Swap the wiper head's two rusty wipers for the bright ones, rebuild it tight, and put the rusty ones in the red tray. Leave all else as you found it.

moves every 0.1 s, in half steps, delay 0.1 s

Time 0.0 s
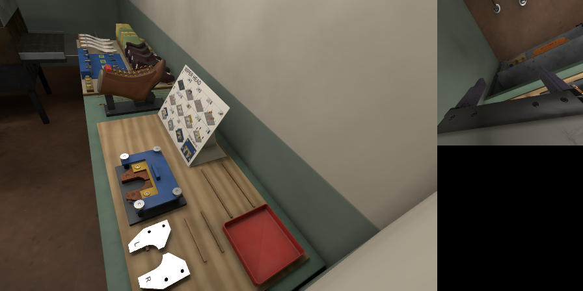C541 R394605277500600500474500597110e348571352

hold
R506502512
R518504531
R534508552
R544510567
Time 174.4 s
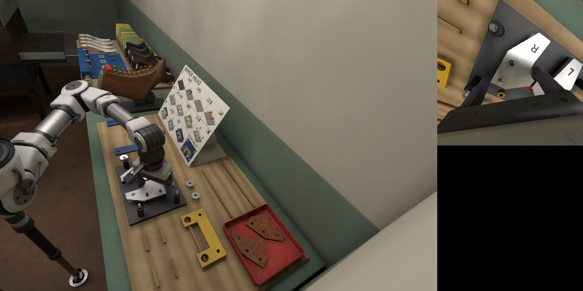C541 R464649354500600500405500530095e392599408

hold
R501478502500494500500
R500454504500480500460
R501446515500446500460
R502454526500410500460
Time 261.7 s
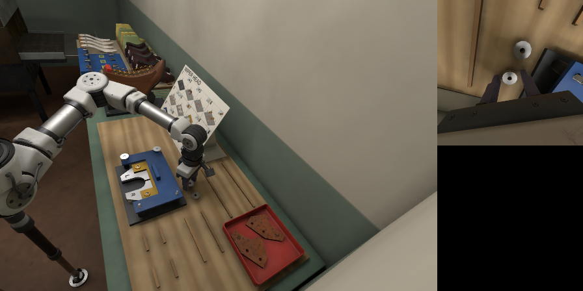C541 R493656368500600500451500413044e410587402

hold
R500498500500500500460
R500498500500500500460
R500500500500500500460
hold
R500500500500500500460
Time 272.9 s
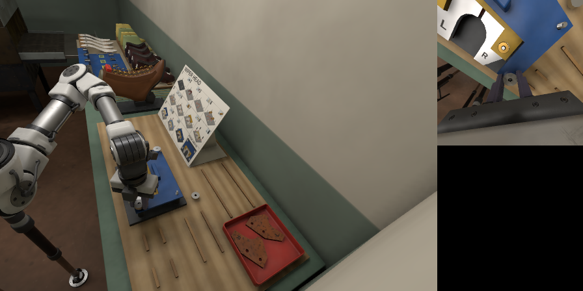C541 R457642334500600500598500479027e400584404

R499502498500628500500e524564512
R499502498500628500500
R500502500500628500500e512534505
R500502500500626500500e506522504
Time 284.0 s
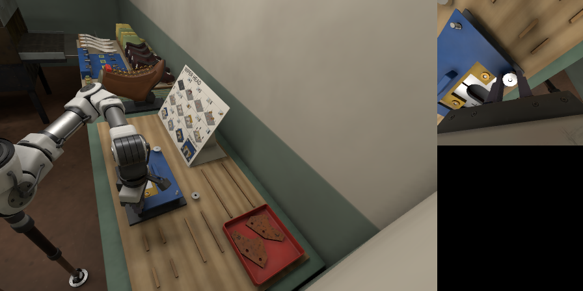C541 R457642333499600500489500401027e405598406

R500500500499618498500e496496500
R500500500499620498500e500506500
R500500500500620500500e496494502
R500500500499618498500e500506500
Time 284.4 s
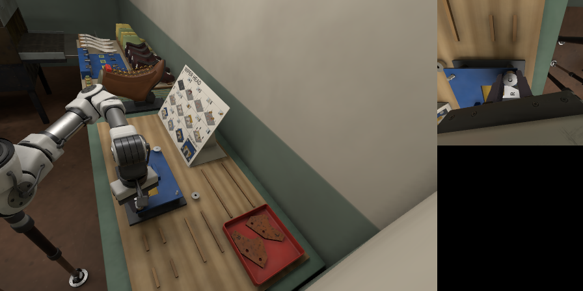C541 R457642333499600500419499442027e406599406

R500500500499618498500e496496500
R501500502499618498500e500508500
R501500502499618498500e496498500
R501500502499618498500e500508500
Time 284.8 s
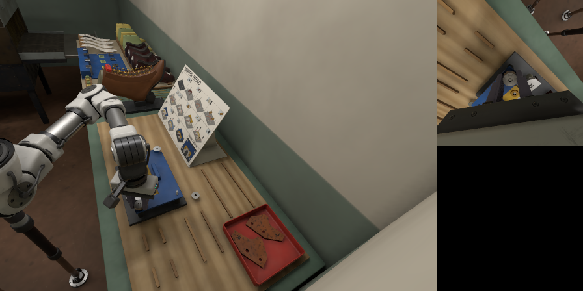C541 R457643333499600500402499520027e406599406

R501500502499620498500e496498500
R501500502499620498500e500508500
R501500502499618498500e496498500
R500500500499614498500e500506500
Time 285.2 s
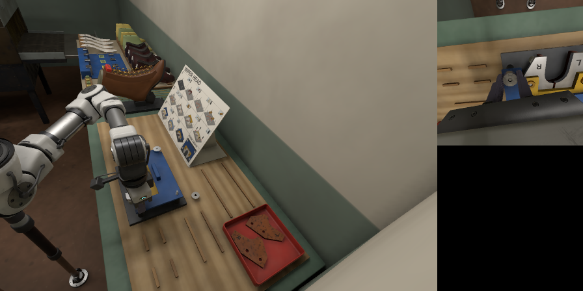C541 R457643333499600500450499587027e406599406

R502500499499596498500e498502501
R502500499499570498500e495488498
R502500499499540498500
hold
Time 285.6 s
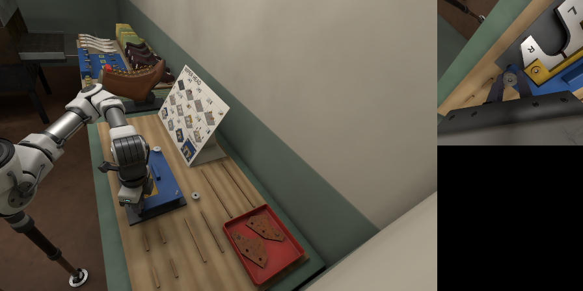C541 R457643333499600500507500600027e406598406

hold
hold
R502500499499502498514
hold
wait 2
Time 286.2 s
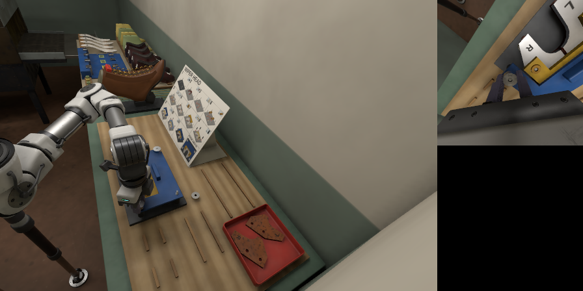C541 R457643333500600500511500599028e405598406

R500500500500500500500
hold
R501488502500488500500
R501468502498466501500e488464495
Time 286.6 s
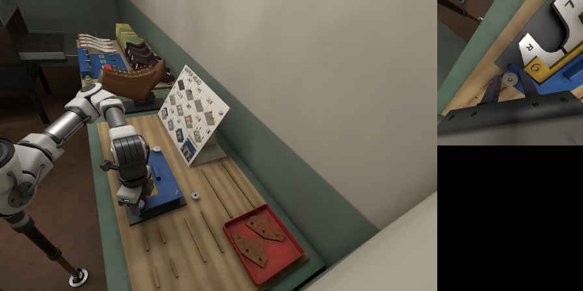C541 R457643333500600500510500599041e405598406

R511454508498440501503
R532458519500418500500
R553470529500404500500
R565486534500398500500
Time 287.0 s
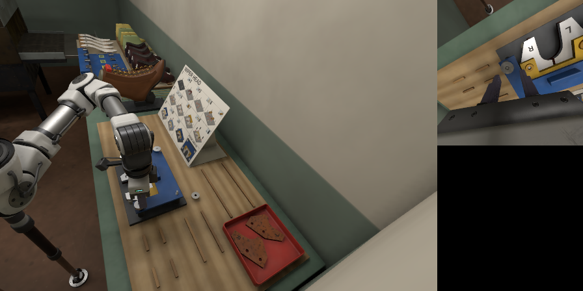C541 R461634336500600500465500594041e403589405

R565494534500396500500
R565498534500396500500e521484489
R562498533500396500500e524490490
R562500533500394500500e529504494
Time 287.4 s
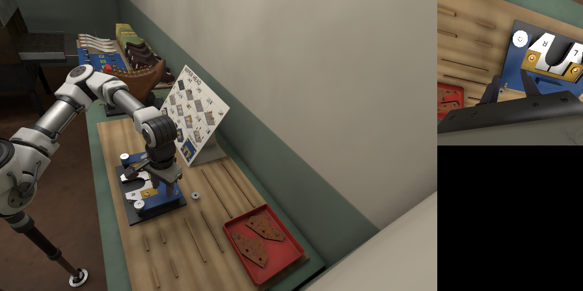C541 R475633343500600499411500546044e405581402

R560502534500394500500e529500492
R559506532500394500500e529496490
R562512533500396500500e533512494
R561522531500396500500e535516493
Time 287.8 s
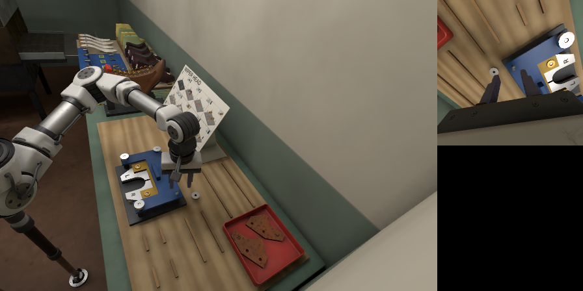C541 R487633350499600499404499473044e411581400

R556538530500396500500e529508492
R546552524502396499500
R531560516502406499500
R515564508500422500500
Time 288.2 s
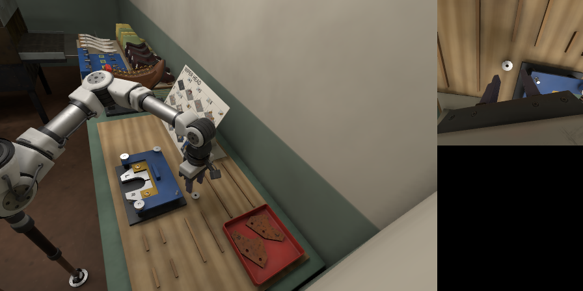C541 R498642355500600499446499416044e418583398

R506548504499446498500
R502524499499474498500
hold
hold
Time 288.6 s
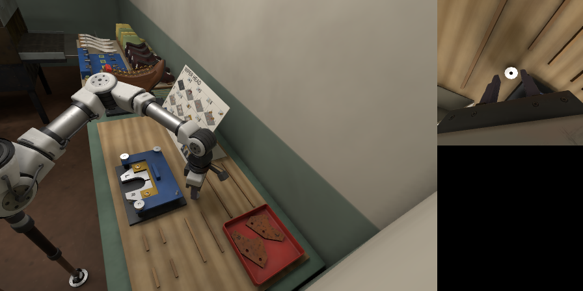C541 R499650356500600498476498403044e419584398

hold
R499512498503500501500
R498526496
R498532496
R497528499
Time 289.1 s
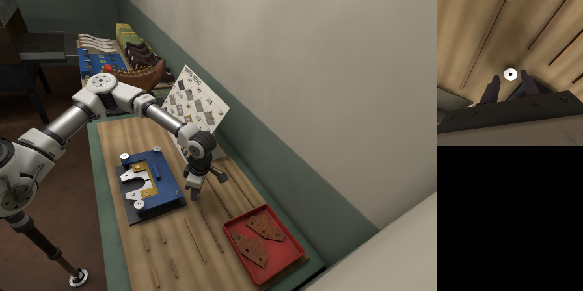C541 R499652355500600500476500403044e420585398

R499516498
hold
hold
R500500500500500500460
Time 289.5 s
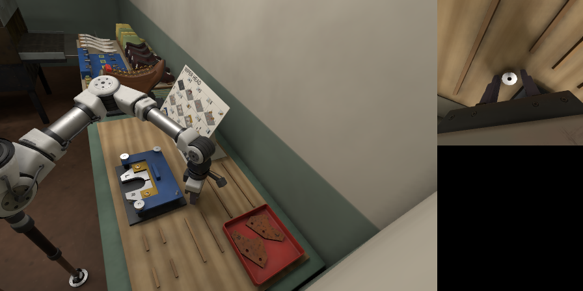C541 R499656355500600500476500403044e420586398

R500500500500500500460
R500500500500500500460
hold
R501500502500500500467
hold
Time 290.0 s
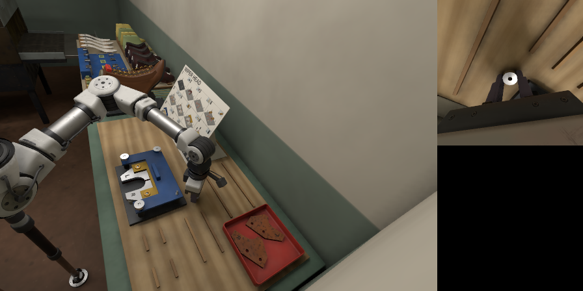C541 R499656355500600500476500403027e420586398

hold
hold
R498478501500464500500
R497454499500428500500e495488498
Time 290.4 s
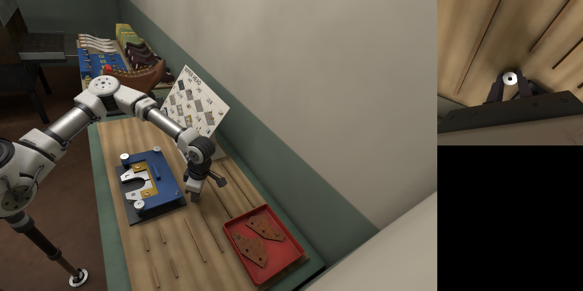C541 R499656355500600499477499403027e420586398

R496440497502402499500e493488499
R494442496500394500500e494496501
R488446495500388500500e492496502
R482450491500386500500e487492502
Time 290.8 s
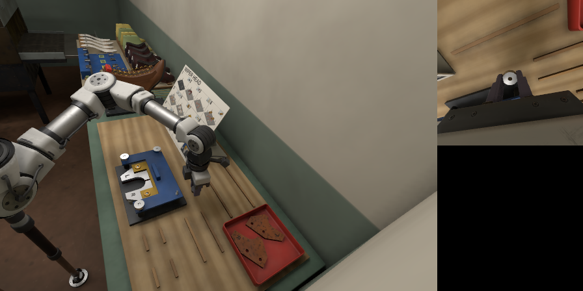C541 R498644355500600500545500410027e419584398

R474458484502386499500e486492503
R466466482500386500500e479488504
R458476479500386500500e478500509
R453484479500388500500e474492507
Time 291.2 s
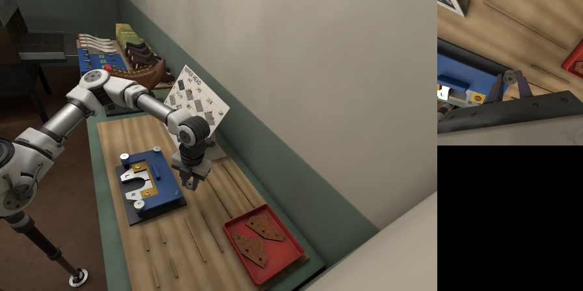C541 R492636352500600500595500470027e416582399

R455498478500398500500e471480501
R463510481500416500500e472472499
R478512489498448501500
hold
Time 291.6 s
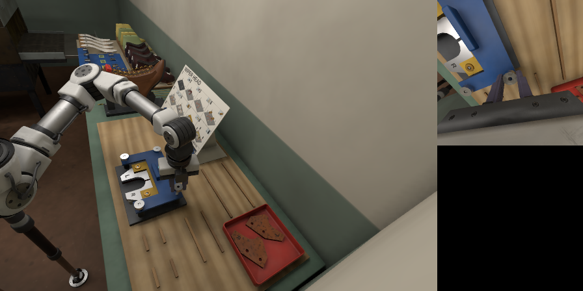C541 R484636347500600501594500535027e410579399

hold
R500500500
hold
R501502502
R501504502499500498500
R501506502
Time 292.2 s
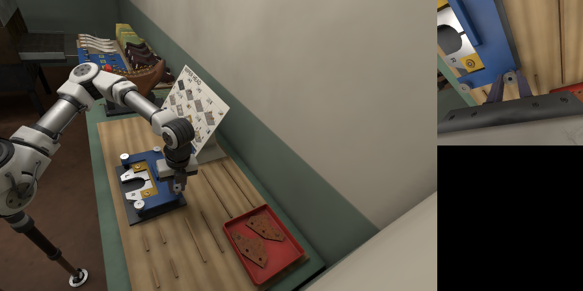C541 R483637347500600500592500538027e409578399

R500508500
R502510499
R502510499
R500510500
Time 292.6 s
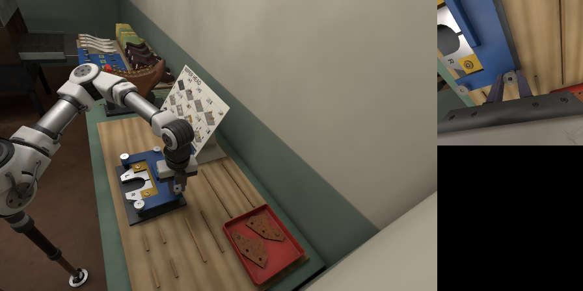C541 R484639348500600500592500538027e409579400

R498508501
R500508500
R500508500
R500506500
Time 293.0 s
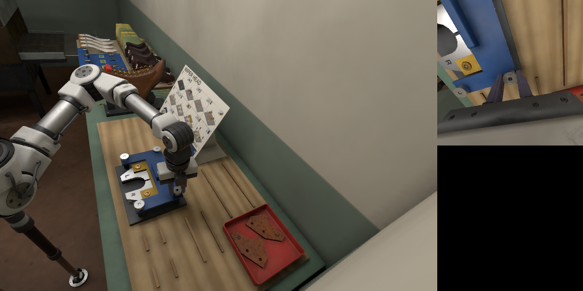C541 R484640348500600499592500538027e409580400

hold
R500500500
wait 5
R500500500502550499500
R500500500502600499500
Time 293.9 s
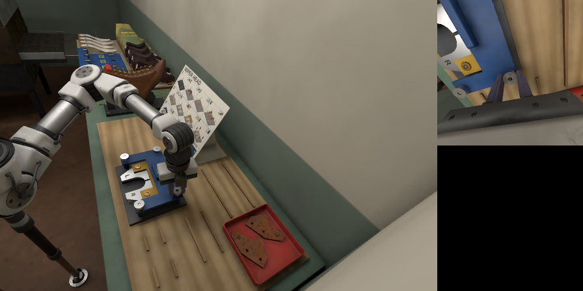C541 R484641348500600499592500538027e410580400

R500500500502626499500
R500500500502626499500e513548511
R502500499502626499500
R502500499502628499500
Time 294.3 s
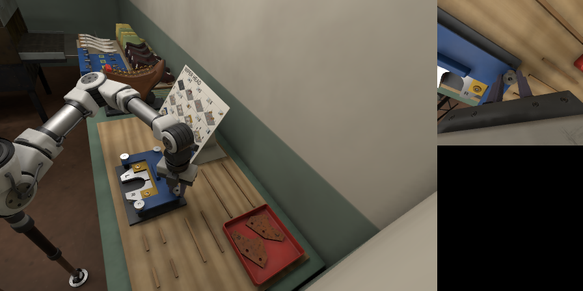C541 R483641348500600500593500463027e411588402

R502500499502628499500
R502500499502628499500e512542505
R502500499502626499500
R502500499502628499500e502500499
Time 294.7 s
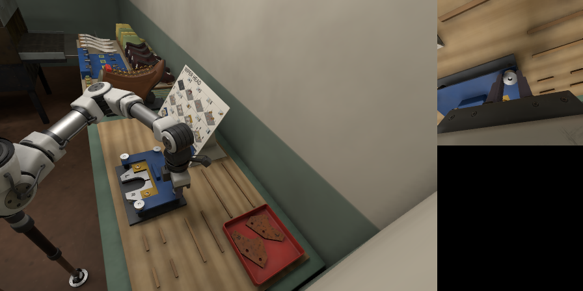C541 R483641348500600500539500408027e413596404

R502500499502628499500
R502500499502628499500e502500499
R502500499502628499500e498498501
R501500497502628499500
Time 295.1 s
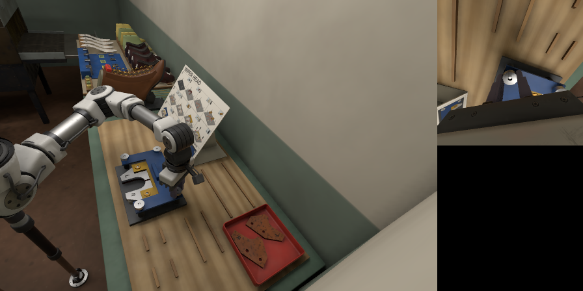C541 R483641348500600500453500412027e414598404

R501500497502626499500e502498499
R501500497502628499500e501490497
R501500497502628499500
R501500497500628500500e500500500
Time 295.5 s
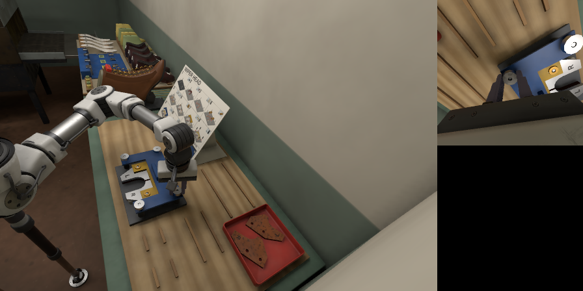C541 R483641348500600500400500493027e414597404

R501500497500628500500e498498501
R501500497500628500500
R501500497500628500500e500498500
R501500497500620500510e497490499
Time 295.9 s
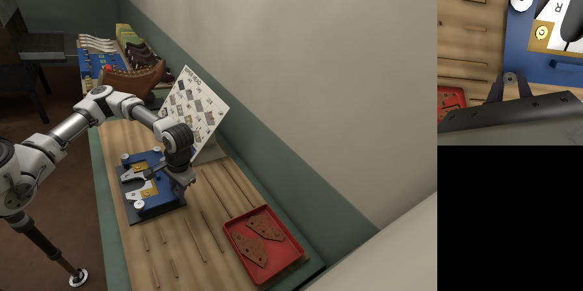C541 R484641348500600500432500574027e414598404

R501500497500580500509
R499500498500528500500
R500502500500460500500
R500500500500410500500
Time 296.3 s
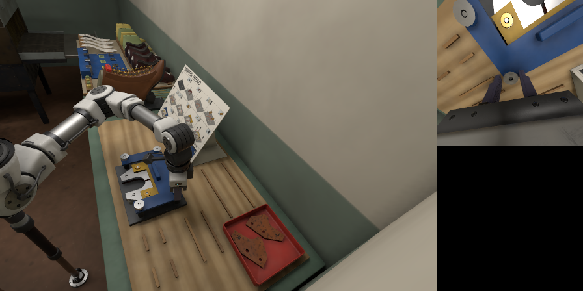C541 R484641347500600500483500599037e414598404

R500500500500384500500
R500500500500378500500
R498500501500378500500
R500500500499378498500e486454491
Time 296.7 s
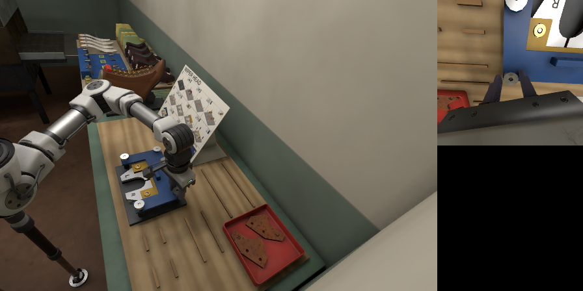C541 R484641347500600500422500563036e413592403

R500498500499378498500
R500500500499378498500e491466491
R500500500498378501500e497494499
R499500503498378501500
